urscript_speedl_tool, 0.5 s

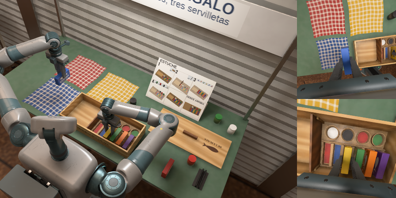R -131 1332 833, 0 100 0, 87 0 -49, 33. L -442 1123 1097, 0 100 0, 87 0 -49, 27. Base. Camera 1390, 6 77 64, 100 -8 0

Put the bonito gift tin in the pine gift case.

speedl(in_tool([0.000, -0.002, -0.065, 0.00, 0.00, 0.00]), a=5) # right
rq_move(188) # right
speedl(in_tool([0.000, 0.000, 0.000, 0.00, 0.00, 0.00]), a=5) # left
rq_move(214) # left
set_base([0.000, 0.000, 0.000])
